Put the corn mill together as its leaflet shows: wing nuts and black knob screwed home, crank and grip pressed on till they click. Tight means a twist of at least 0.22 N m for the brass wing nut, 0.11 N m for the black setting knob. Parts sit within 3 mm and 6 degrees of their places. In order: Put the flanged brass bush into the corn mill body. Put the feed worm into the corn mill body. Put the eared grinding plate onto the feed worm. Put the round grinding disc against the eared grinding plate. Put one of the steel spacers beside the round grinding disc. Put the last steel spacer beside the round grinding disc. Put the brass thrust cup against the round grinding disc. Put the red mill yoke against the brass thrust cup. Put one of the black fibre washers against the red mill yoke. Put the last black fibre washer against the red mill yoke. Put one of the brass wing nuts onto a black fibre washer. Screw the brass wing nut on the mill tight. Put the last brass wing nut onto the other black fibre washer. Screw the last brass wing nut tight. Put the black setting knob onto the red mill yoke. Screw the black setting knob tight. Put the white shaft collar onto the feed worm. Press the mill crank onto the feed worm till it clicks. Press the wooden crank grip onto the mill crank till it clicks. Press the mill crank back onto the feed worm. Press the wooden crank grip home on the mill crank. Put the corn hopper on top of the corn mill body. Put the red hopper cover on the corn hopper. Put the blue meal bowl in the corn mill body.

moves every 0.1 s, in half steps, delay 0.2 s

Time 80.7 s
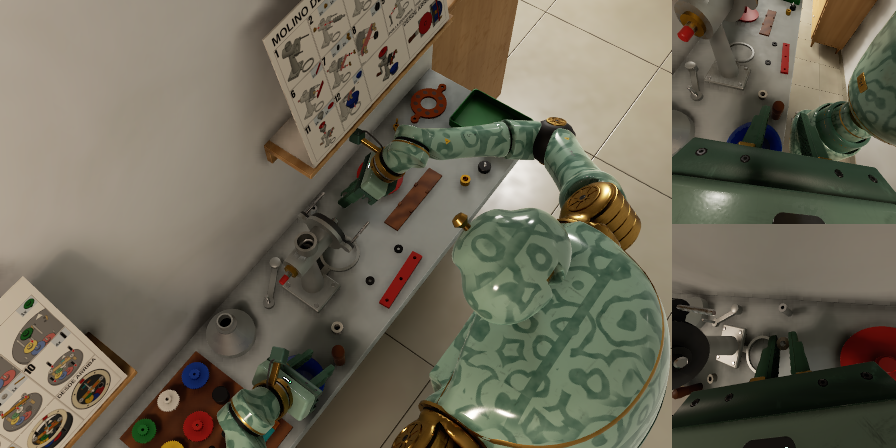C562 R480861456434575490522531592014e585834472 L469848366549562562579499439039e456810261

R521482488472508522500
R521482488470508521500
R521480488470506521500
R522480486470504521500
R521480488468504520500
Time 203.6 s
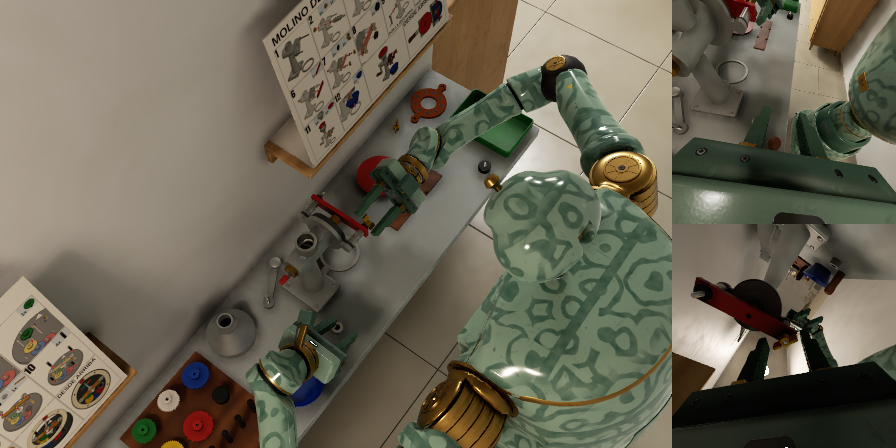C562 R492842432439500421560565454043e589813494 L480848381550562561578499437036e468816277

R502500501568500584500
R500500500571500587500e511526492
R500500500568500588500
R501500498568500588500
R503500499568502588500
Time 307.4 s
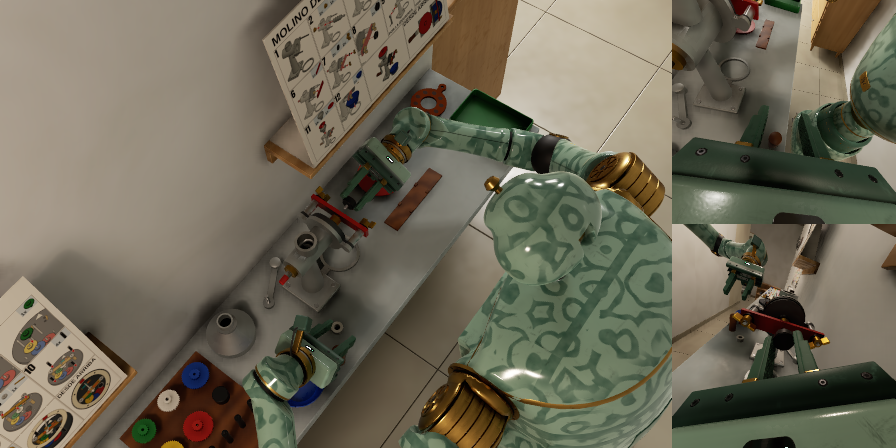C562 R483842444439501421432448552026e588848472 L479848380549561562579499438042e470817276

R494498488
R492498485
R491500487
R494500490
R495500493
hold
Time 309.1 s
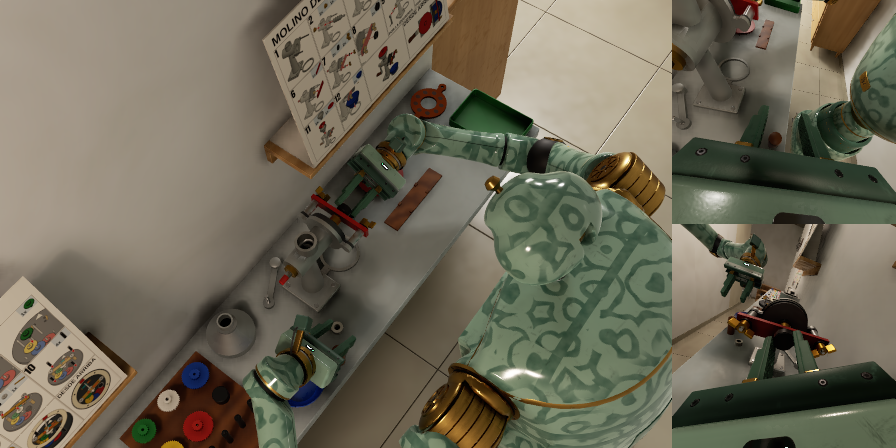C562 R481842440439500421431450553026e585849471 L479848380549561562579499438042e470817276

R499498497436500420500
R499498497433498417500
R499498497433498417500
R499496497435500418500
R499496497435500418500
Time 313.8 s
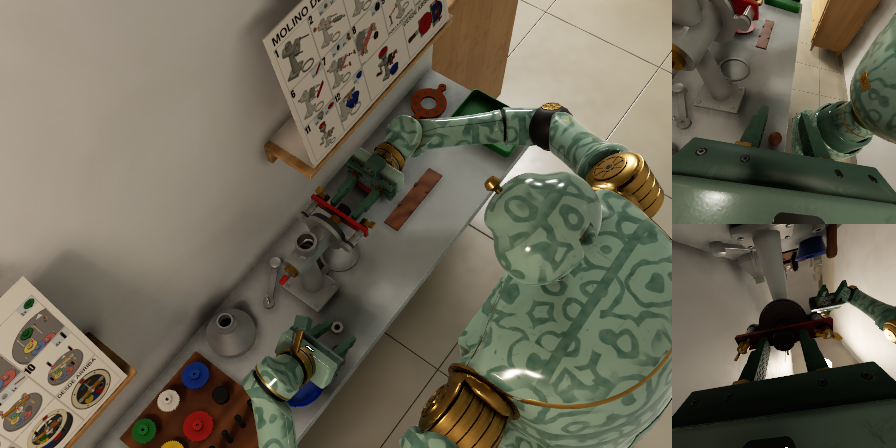C562 R480842440440499420578521441041e586837481 L479848380549561562579499438042e470817276

R503500499566502585500
R502500501567502586500
R500498500568500584500
R500500500568500584500
R501500498566502585500
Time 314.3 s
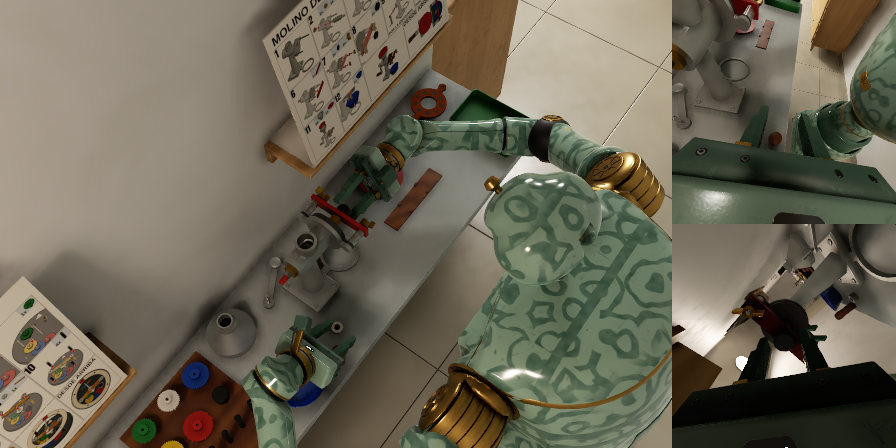C562 R480842440440499420526594479041e586842478 L479848380549561562579499438042e470817276

R501500498566502585500
R503498499566500585500
R500498500567500583500
R500500500567502583500
R500500500566500585500
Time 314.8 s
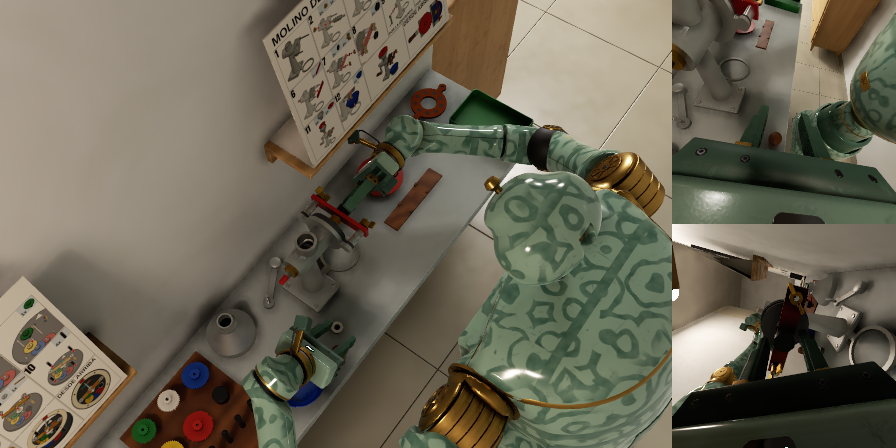C562 R480842439440499420457585532041e586845475 L479848380549561562579499438042e470817276

R501500498567500586500
R500498500566500585500
R503498499567500583500
R502500501567502586500
R500500500562502579500
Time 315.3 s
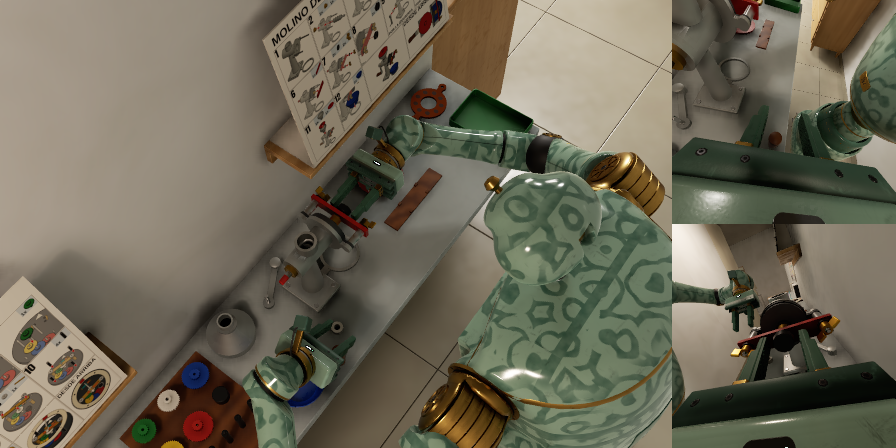C562 R480842440440500420421490560041e585848472 L479848380549561562579499438042e470817276

R500498500540500550500
R501498498515498519460
R501498498503500504500
R500500500495500496500
R500498500473500465500
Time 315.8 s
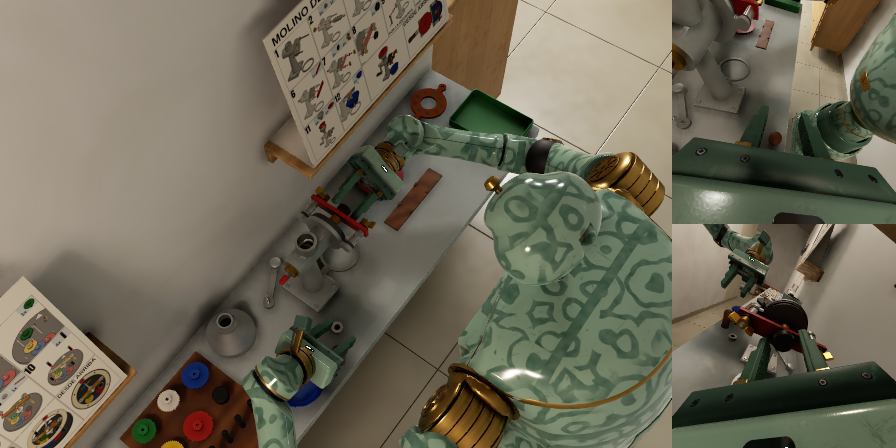C562 R480842440440500420439436546028e585849471 L479848380549561562579499438042e470817276

R500498500446500432500
R500498500435500418500
R500498500433500417500
R500498500432500416500
R500498500434500415500
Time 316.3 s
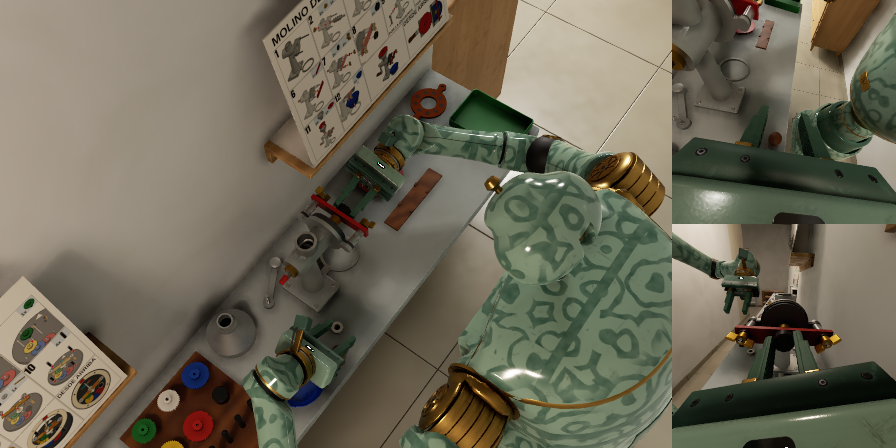C562 R480842439440500420421493560026e585847472 L479848380549561562579500438042e470817276

R500498500433498417500
R500498500432498416500e500494504
R500498500433498414500
R501498498433498417500
R501498498433498417500
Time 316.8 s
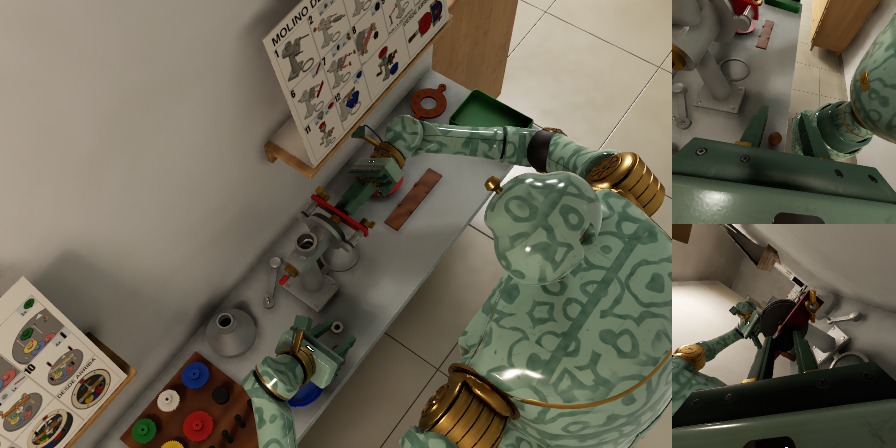C562 R480842439440500420447575540026e586845474 L479848380549561562579500438042e470817276

R501496498433498414500
R501496498433498414500
R500496500432498416500
R498496499433498417500
R498496499432500416500
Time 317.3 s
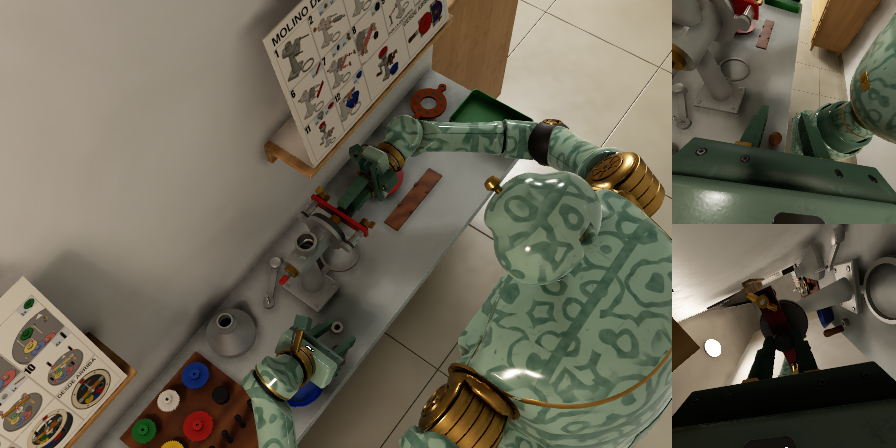C562 R480842439440499420529593477026e586841478 L479848380549561562579499438042e470817276

R498496499433500417500
R499496497433498417500
R499496497432498416500
R499494497432498416500
R499494497432498416500
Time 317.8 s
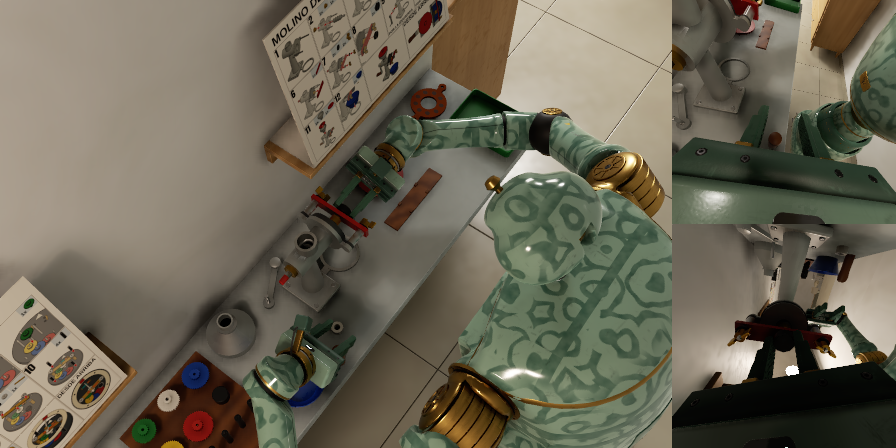C562 R480843440439499421578518440026e586836482 L479848380549561562579500438042e470817276

R499494497433498417500
R499494497433498417500
R499494497432498416500
R499494497432498416500
R497494496433498419500
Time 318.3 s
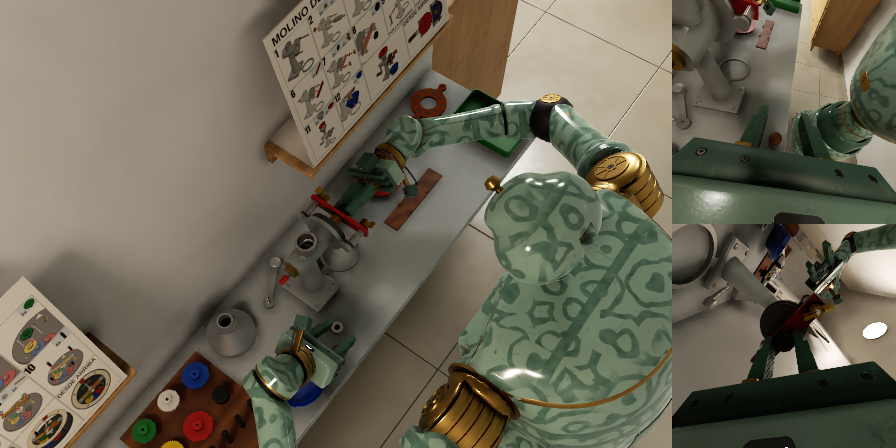C562 R480843440438500421559433454026e586831485 L479848380549561562579499438042e470817276

R497494496433498419500
R497494496435498422500
R497494496458498453500
hold
R497494496498500499500
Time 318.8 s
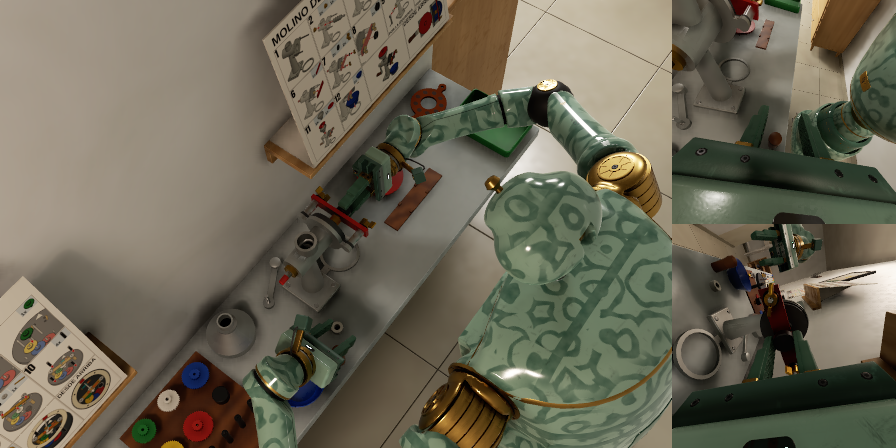C562 R480843440439501421483402512026e584823489 L479848380549561562579499438042e470817276

R497494496499500502500
hold
R497494496499500502515
hold
R499496497504500506500
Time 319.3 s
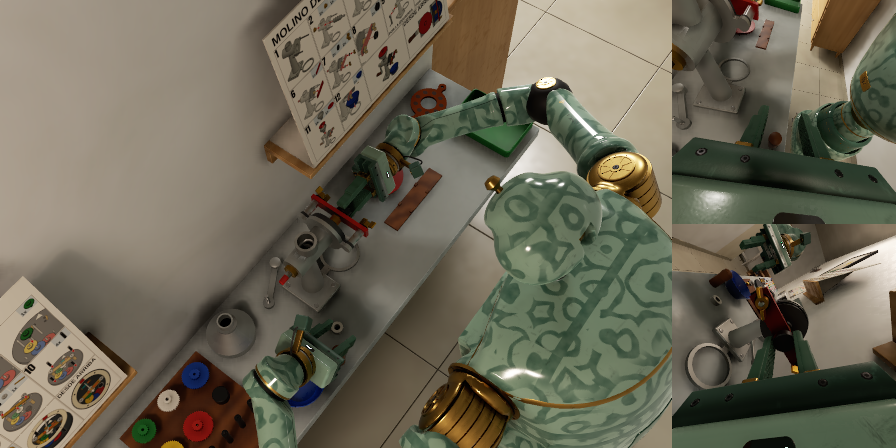C562 R480842440439500421480403515034e584823489 L479848380549561562579499438042e470817276

R502500501526500535500
R502500501552502567500
R500500500565502582500
R501500498568500584500
R503500499567500583500e506532483
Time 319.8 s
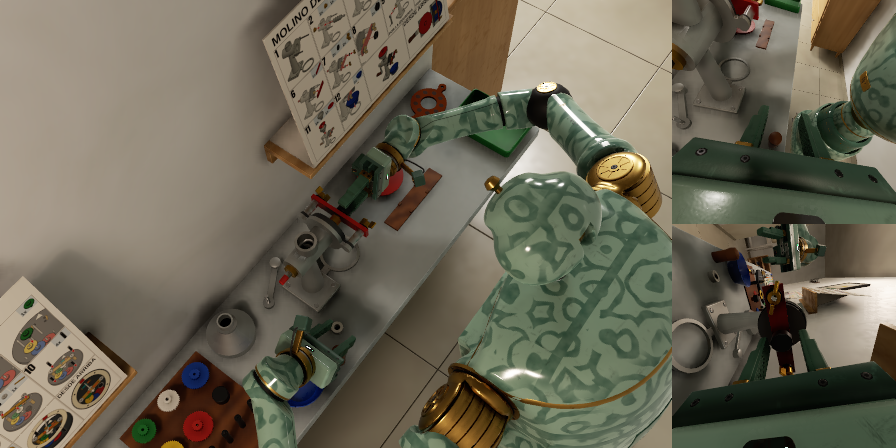C562 R480842439439499421514401490041e584826488 L479848380549561562579499438042e470817276

R502500501566502585500
R502500501567502586500
R500500500567502586500
R501498498566500585500
R501500498567500583500
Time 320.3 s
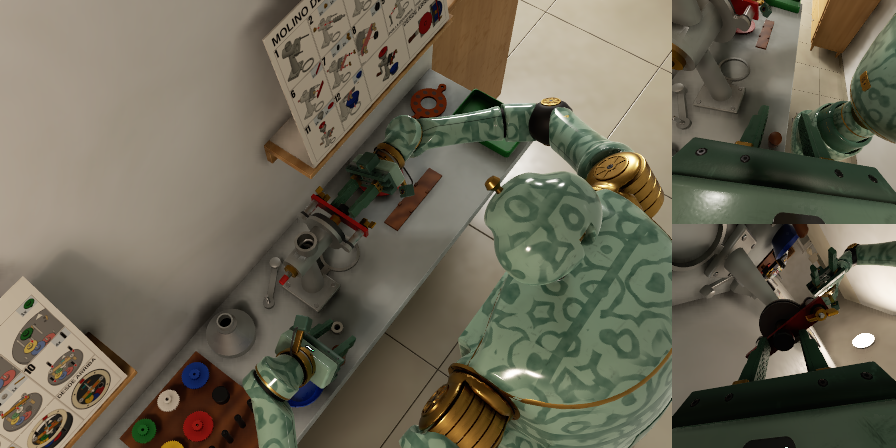C562 R480842439439499421573462444041e586833484 L479848380549561562579499438042e470817276

R500500500567502583500
R500498500567502586500
R503500499566500585500
R503500499566500585500
R500500500567502583500
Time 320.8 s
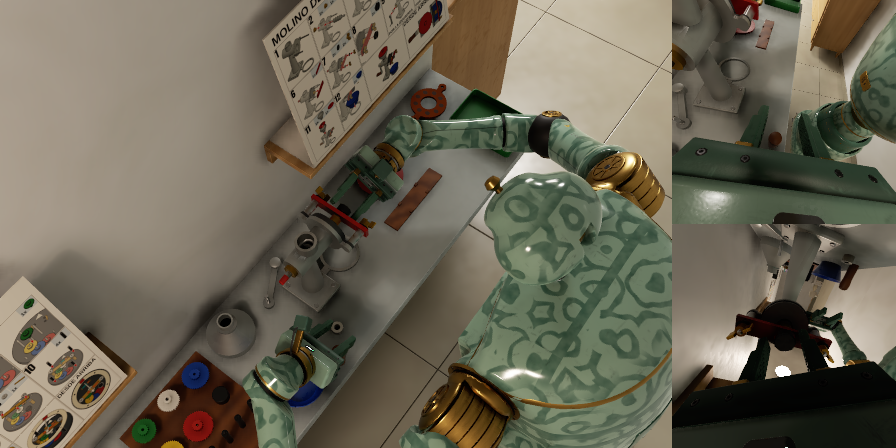C562 R480842439440499420565558450041e586839480 L479848380549561562579499438042e470817276

R500498500567502583500
R501498498567502586500
R501500498566502585500
R500500500566500585500
R502498501567500583500
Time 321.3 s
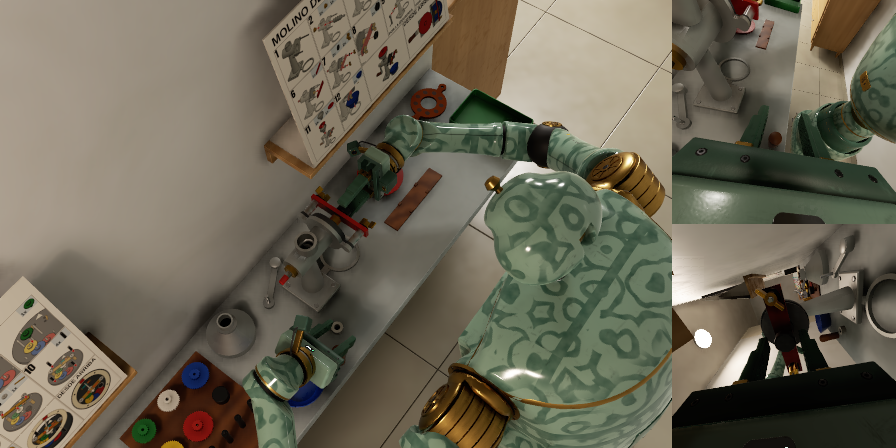C562 R480842439440499420487599509041e586844475 L479848380549561562579499438042e470817276

R500500500567502583500
R501500498567502583500
R501498498566500585500
R500498500567500586500
R500500500567500586500
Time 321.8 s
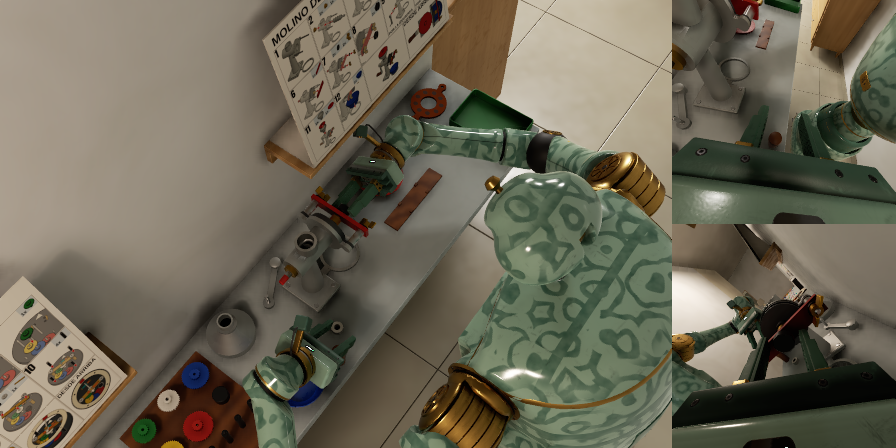C562 R480842439440500420427540555041e585847473 L479848380549561562579499438042e470817276

R502500501567500586500
R502500501568502584500
R501498498562502579500
R501498498538500550500
R501500498514498518460
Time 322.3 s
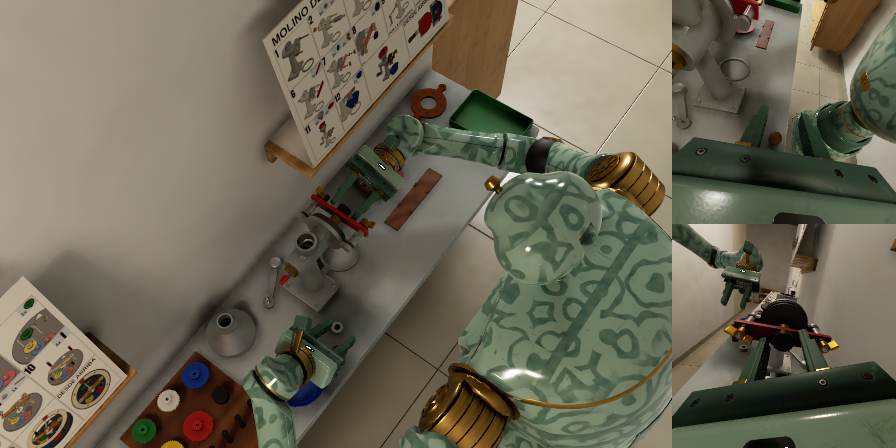C562 R480842439439500421434444551041e585849470 L479848380549561562579499438042e470817276

hold
R500498500495500496500
R500498500473500465500
R500498500448500433500
R500498500436500420500
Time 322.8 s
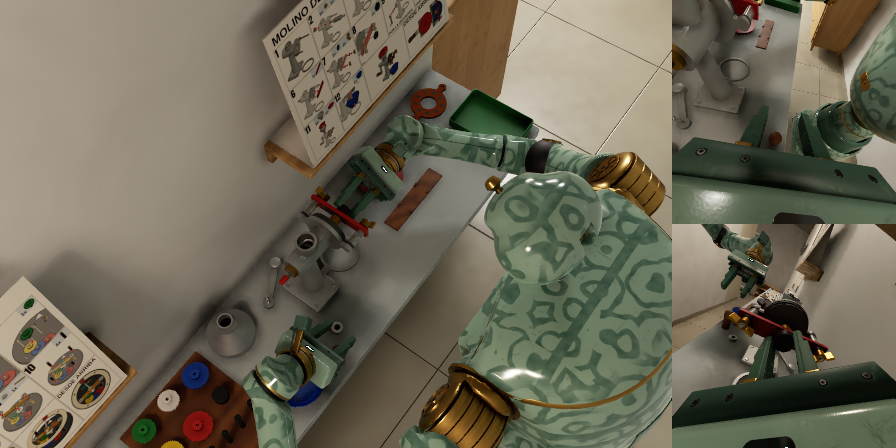C562 R480842439439500420436441549026e585849470 L479848380549561562579499438042e470817276

R500498500433500417500
R500498500433500414500
R500498500433498414500
R500498500432498416500e499496506
R500498500433498417500
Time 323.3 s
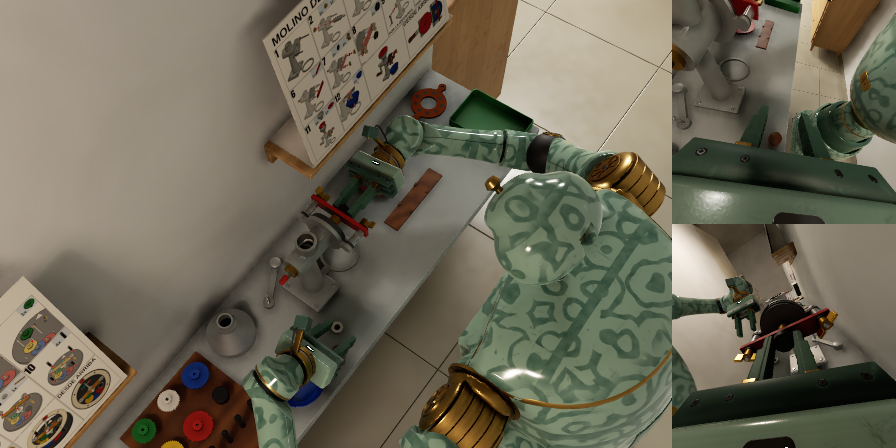C562 R480842439439500420428543555026e585846473 L479848380549561562579500438042e470817276

R500498500432498416500
R500498500433498417500
R500498500433498417500
R500496500432498416500
R500496500433498414500
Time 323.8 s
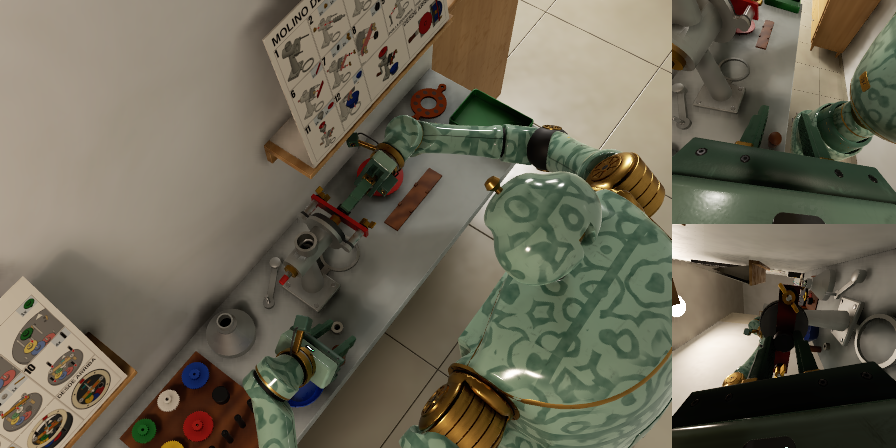C562 R480842439440500420482597514026e585845475 L479848380549561562579500438042e470817276

R500496500433500417500
R500496500433500417500
R500496500432498416500
R500496500432498416500
R498496499433498417500
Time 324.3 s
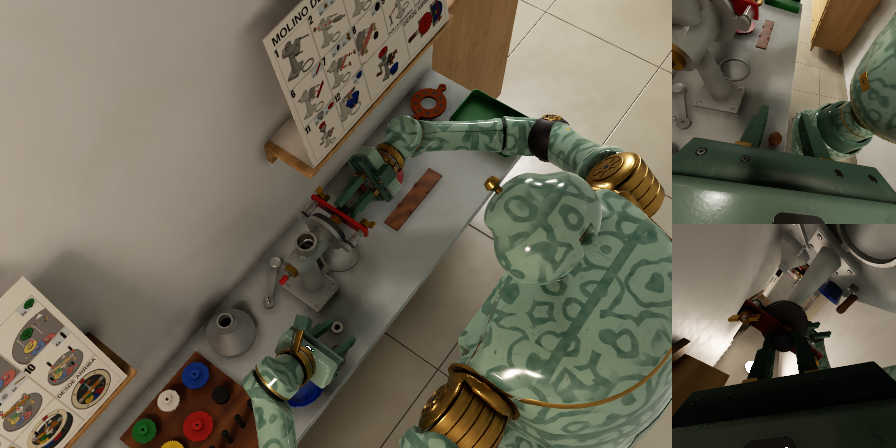C562 R480842439439499420556571457026e586841479 L479848380549561562579499438042e470818276

R498496499433498417500
R498496499432498416500
R498494499432498416500
R498494499433498414500
R498494499433498417500
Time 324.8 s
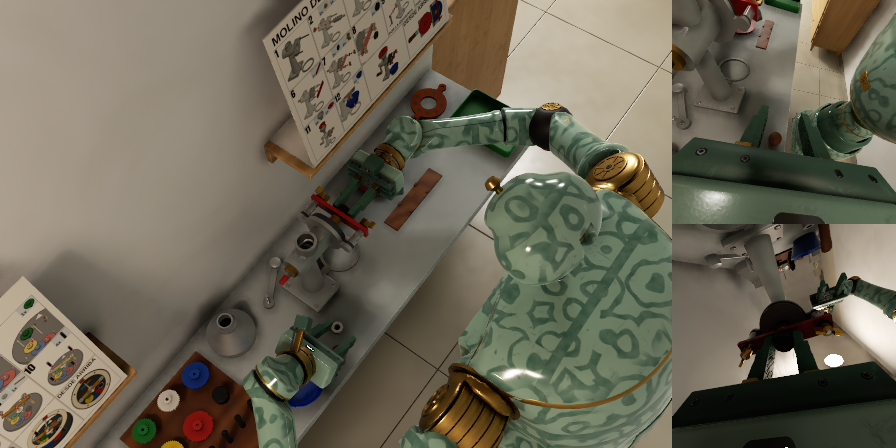C562 R480843439439499421577478441026e586836482 L479848380549561562579500438042e470817276

R498494499432498416500
R498494499433498417500
R498494499433498417500
R498494499433500419500
R498494499435500422500
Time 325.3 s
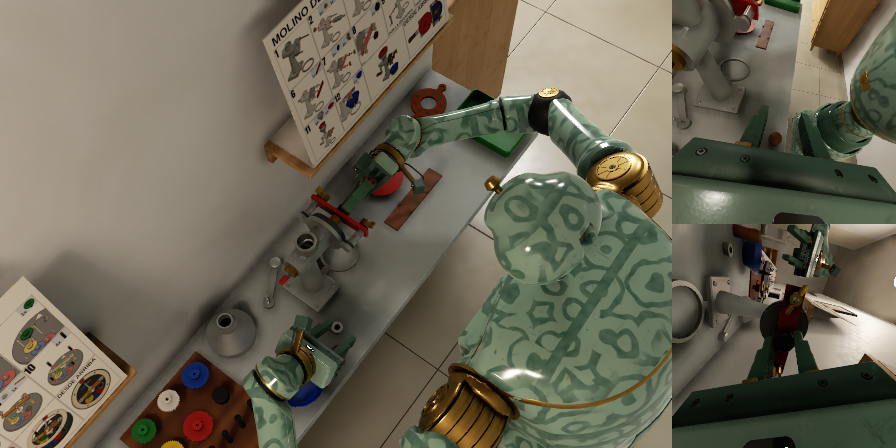C562 R480843439439500421519403485026e585827487 L479848380549561562579499438042e470818276

R498494499459500451500
R498494499484500483500
hold
hold
R499494497499500502515
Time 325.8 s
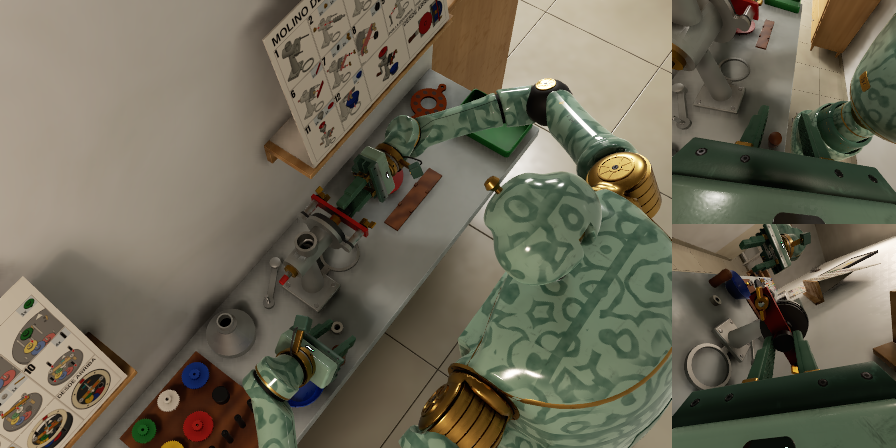C562 R480843439439500421480403515026e584824488 L479848380549561562579499438042e470817276

R499494497504500506500
R499498497527500535500
R500500500552500567500
R502500501563502581500
R503500499566502585500
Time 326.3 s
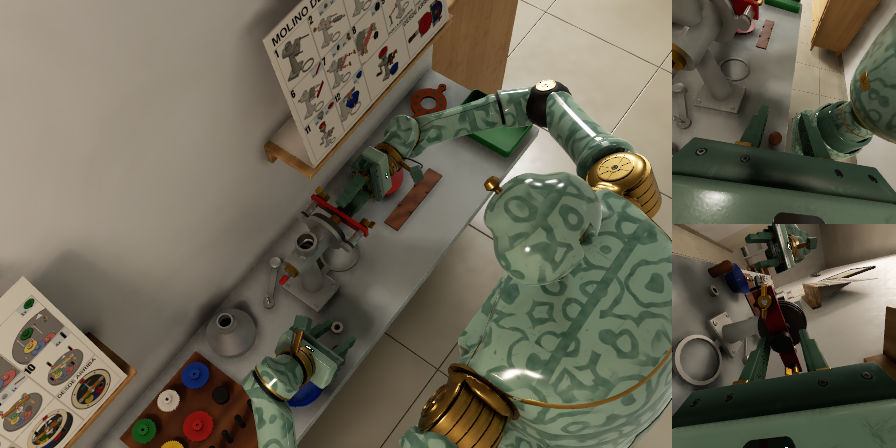C562 R480842439439500421506400496041e584826488 L479848380549561562579499438042e470817276

R501500498567500586500
R500500500567500586500
R500500500567502583500
R501500498567502583500
R503498499566500585500
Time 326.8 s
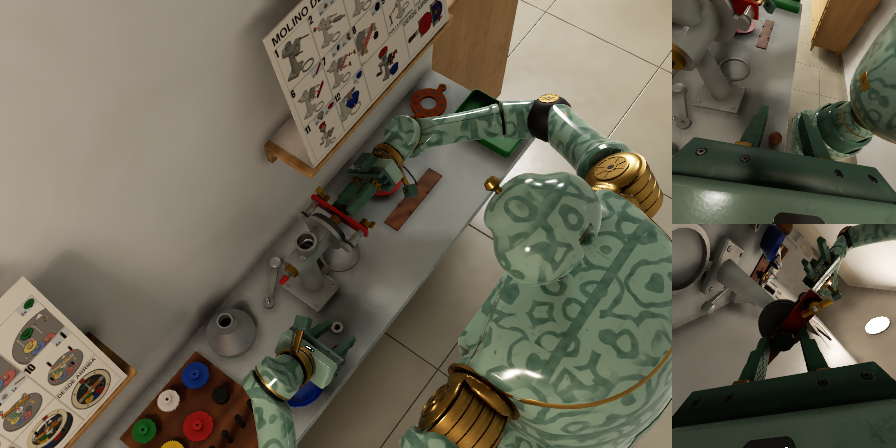C562 R480842439439499421570453447041e585833484 L479848380549561562579499438042e470818276

R502498501567500586500
R500500500567502583500
R501500498567502583500
R501500498567502586500
R502500501566500585500
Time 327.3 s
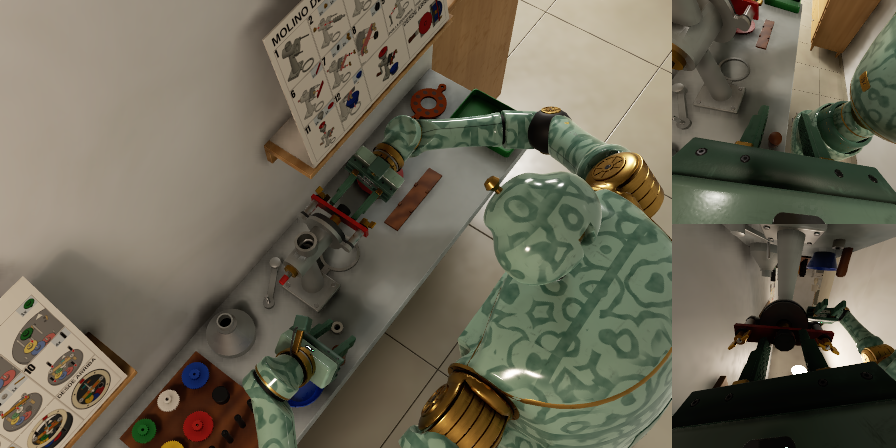C562 R480842439439499420569549447041e586838480 L479848380549561562579499438042e470817276

R500498500566500585500
R500498500566502585500
R501500498567502583500
R503500499568500584500
R500500500567500583500
